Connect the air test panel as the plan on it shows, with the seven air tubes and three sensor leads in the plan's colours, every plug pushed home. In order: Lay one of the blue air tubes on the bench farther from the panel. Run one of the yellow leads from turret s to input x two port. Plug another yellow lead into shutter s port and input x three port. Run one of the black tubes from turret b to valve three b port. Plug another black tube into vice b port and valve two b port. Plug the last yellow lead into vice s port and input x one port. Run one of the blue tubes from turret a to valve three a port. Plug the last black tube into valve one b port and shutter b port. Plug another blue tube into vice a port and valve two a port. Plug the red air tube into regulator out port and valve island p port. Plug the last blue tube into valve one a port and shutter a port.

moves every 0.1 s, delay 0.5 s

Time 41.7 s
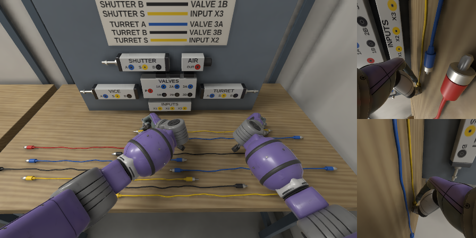C545 R594630362583556508492498600000t515536624i516559626m507544569r490540560e577594263 L464629361417556503497501400001t515465624i516443626m506456568r490459559e456587278 E500545

R499471488501491501500t502508498i501491497r500501499 L502471488501509499500t501492498i501508497
R498466486501489501500i501492497r500501499 L503467485501511499500t501491497i501509497m500500501e470501493
R497462484501487501500t501510497i501490497 L503463485501513499500t502489497i502510497
R492462483501485501500t501512496i501489496r500501500 L505465484501515499500t502488496i502512496m500500499
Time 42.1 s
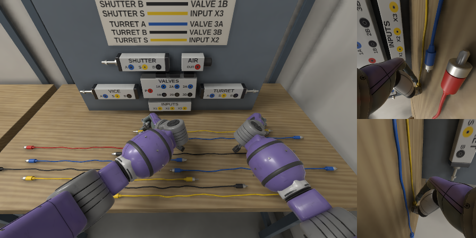C545 R594628361582556509490498599000t515536624i516558626m507544566r490541557e578594262 L464628360417556505494501400001t515465625i516443626m507456565r490458557e455588277 E500545

R488464485501483502500t501513496i501487496e533484483 L508469484501517499500t501487496i502514495
R485465486502482502500t502514495i503486495e532480485 L510471486502518498500t501485495i502515494
R484467487502482502500t502516494i503484494e529479487 L511474488502518498500t502484495i503517494
R481468490501481502500t502516495e526479490 L512477490502519498500
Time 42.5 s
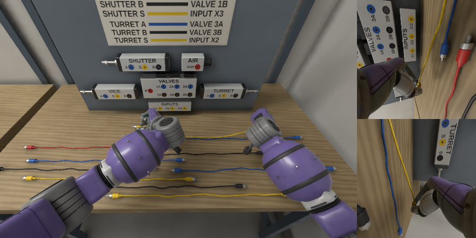C545 R592616356579557522475497597001t515535624i516558626m507545563r490542556e587594255 L465615355420557518480503402002t515466624i516443626m507455564r490457556e443590274 E500545

R480470493501481502500t502515495 L513481492501519498500i503516494
R478471496502481502500r500500499 L515483496501519498500
R476474500502481503500 L517485500502519498500
R474475503502481503500 L518488502502519498500
